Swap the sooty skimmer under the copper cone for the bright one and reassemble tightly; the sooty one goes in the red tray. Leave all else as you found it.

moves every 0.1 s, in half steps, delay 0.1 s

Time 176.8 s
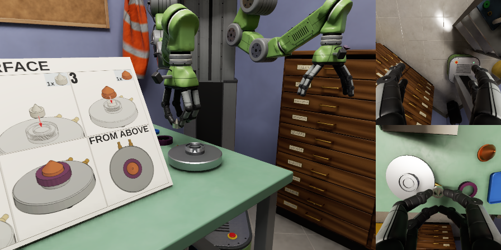C515 R496542425499600501429499571019t518482646i518517646m482506643r482494643e483497498 L613529467500600499400500510126t518574647i518426647m482426647r482574647e578495530

R543512445
R524526469
R508530489
R501524497
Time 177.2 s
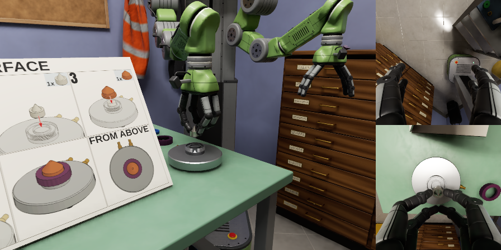C515 R507545412499600501429499571019t518482646i518517646m482506643r482494643e489490486 L613530467500600499401500510126t518574647i518426647m482426647r482574647e578495530

R497514504
hold
hold
hold
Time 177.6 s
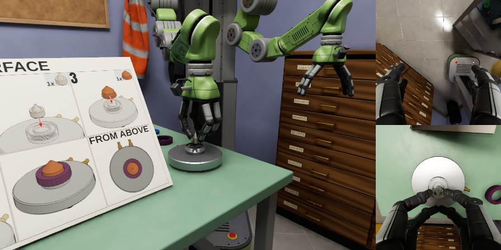C515 R507548412500600500430500571019t518482646i518517646m482506643r482494643e489492487 L613529467500600499400500510126t518574647i518426647m482426647r482574647e578495530

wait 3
R496498502
hold
hold
R496502502
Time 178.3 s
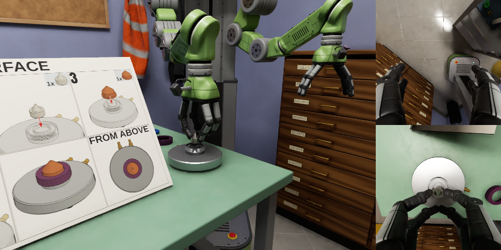C515 R507548412500600500430500571019t518482646i518517646m482506643r482494643e489492487 L613529467500600499400500510126t518574647i518426647m482426647r482574647e578495530

R496506502
R496510502
R497510504
R497510504
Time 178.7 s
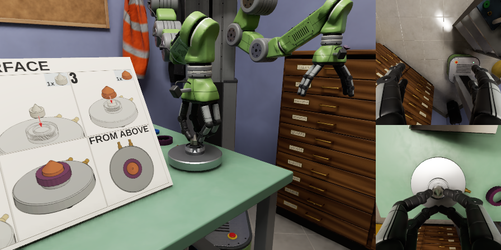C515 R507549411500600500429500571019t518482646i518517646m482506643r482494643e489492487 L613529467500600499400500510126t518574647i518426647m482426647r482574647e578495530

R497508504
hold
hold
R499498503t500509497i500488496m500495498r500505498
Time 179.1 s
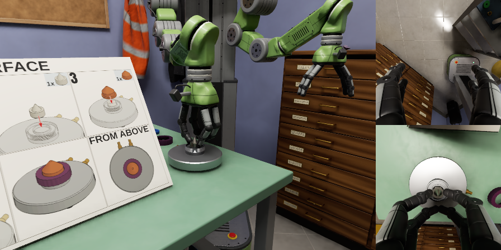C515 R506551412500600500430500571019t518482646i518517646m482506643r482494643e489493487 L613529467500600499400500510126t518574647i518426647m482426647r482574647e578495530

R499496503t500503499i500496499m500498499r500502499
Rt500499500i500501500m500501500r500499500
Rt500499500i500501500m500501500r500499500
Rt500498500i500502500m500502500r500498500
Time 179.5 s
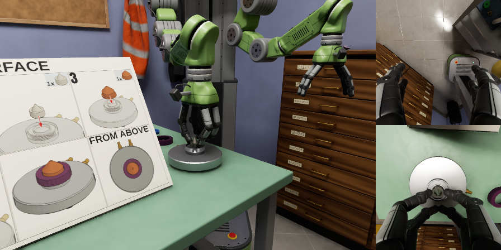C515 R506551412500600500430500571022t518481647i518519647m482507643r482493643e489493487 L613529467500600499400500510126t518574647i518426647m482426647r482574647e578495530

R496494502t500498500i500502500m500502500r500498500
R496480502t500495500i500504500m500507501r500493501
R496464505t500498500i500502500m500509502r500491502
R481454519t500494500i500506500m500515503r500485503
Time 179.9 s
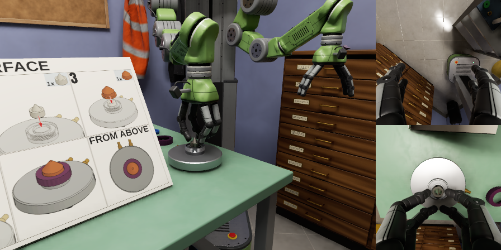C515 R506548411500600500430500571028t518478647i518521647m482511644r482489644e489492487 L613529467500600499400500510126t518574647i518426647m482426647r482574647e578495530

R462454536t500497500i500504500m500512502
R439474555m500509501r500491501
R422494571r500495501
R413506575
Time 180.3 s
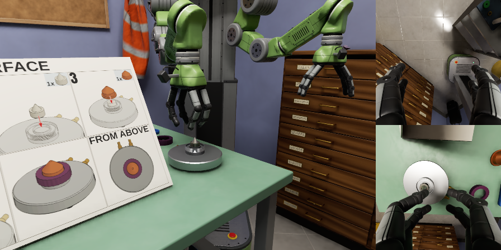C515 R497541420500600499430501571036t518474647i518526647m482524646r482476646e485495493 L613529467500600500400500510126t518574647i518426647m482426647r482574647e578495530

R410506573
R405508559
R397508545m500501501
R391508526
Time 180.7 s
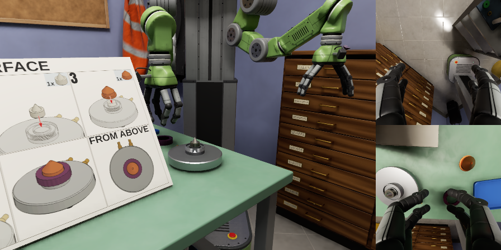C515 R478543433501600499430501571036t518474647i518526647m482525646r482474647e476502507 L613529467500600499400500510126t518574647i518426647m482426647r482574647e578495530

R390508511
R402510500
R424514493
R454522495
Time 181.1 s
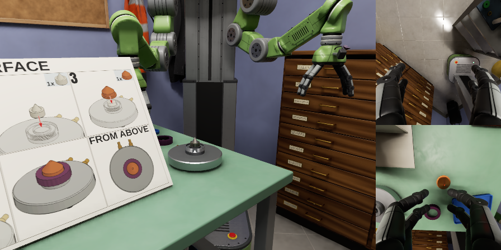C515 R457545434501600500430501571036t518474647i518526647m482526647r482474647e468502509 L613529467500600499400500510126t518574647i518426647m482426647r482574647e578495530

R482524500
R497516504
hold
hold
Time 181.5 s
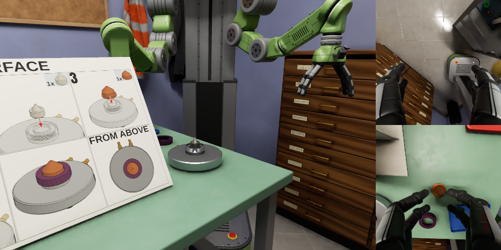C515 R453549434500600500429500571036t518474647i518526647m482526647r482474647e466503508 L613529467500600499400500510126t518574647i518426647m482426647r482574647e578495530

hold
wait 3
R501500502
hold
hold
